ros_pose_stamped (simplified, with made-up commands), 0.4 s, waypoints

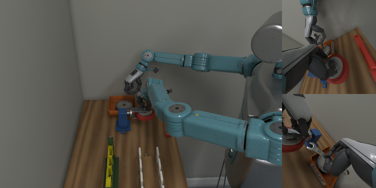R 661 -254 992, -4 11 -99, 73 69 4, 3, tips 18 34 106, 19 57 108, 6 45 63. L 559 -149 985, 0 -1 -100, -74 67 0, 2, tips 25 -35 106, 18 -61 108, 6 -43 74. Base. Camera 245 847 1745, 27 -80 -54, -95 -32 0
right_pose: {position: {x: 0.6608, y: -0.2539, z: 0.9917}, orientation: {x: -0.395, y: -0.917, z: -0.040, w: 0.040}}
right_gripper: {position: 0.0025}
right_thumb: {thumb_x: 0.0181, thumb_y: 0.0337, thumb_z: 0.1065}
right_index: {index_x: 0.0193, index_y: 0.0570, index_z: 0.1076}
right_middle: {middle_x: 0.0065, middle_y: 0.0453, middle_z: 0.0631}
left_pose: {position: {x: 0.5591, y: -0.1492, z: 0.9845}, orientation: {x: 0.405, y: -0.914, z: 0.001, w: 0.003}}
left_gripper: {position: 0.0024}
left_thumb: {thumb_x: 0.0247, thumb_y: -0.0349, thumb_z: 0.1062}
left_index: {index_x: 0.0180, index_y: -0.0611, index_z: 0.1082}
left_middle: {middle_x: 0.0061, middle_y: -0.0435, middle_z: 0.0737}
base: {forward: 0.0000, left: 0.0000, turn_left: 0.000}

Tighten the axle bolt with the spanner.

right_pose: {position: {x: 0.6615, y: -0.2523, z: 0.9919}, orientation: {x: -0.395, y: -0.917, z: -0.039, w: 0.040}}
right_gripper: {position: 0.0000}
right_thumb: {thumb_x: 0.0182, thumb_y: 0.0365, thumb_z: 0.1049}
right_index: {index_x: 0.0197, index_y: 0.0521, index_z: 0.1047}
right_middle: {middle_x: 0.0065, middle_y: 0.0454, middle_z: 0.0630}
left_pose: {position: {x: 0.5574, y: -0.1487, z: 0.9844}, orientation: {x: 0.408, y: -0.913, z: -0.001, w: 0.000}}
left_gripper: {position: 0.0048}
left_thumb: {thumb_x: 0.0162, thumb_y: -0.0325, thumb_z: 0.1065}
left_index: {index_x: 0.0181, index_y: -0.0607, index_z: 0.1080}
left_middle: {middle_x: 0.0058, middle_y: -0.0435, middle_z: 0.0731}
base: {forward: 0.0002, left: 0.0005, turn_left: 0.002}
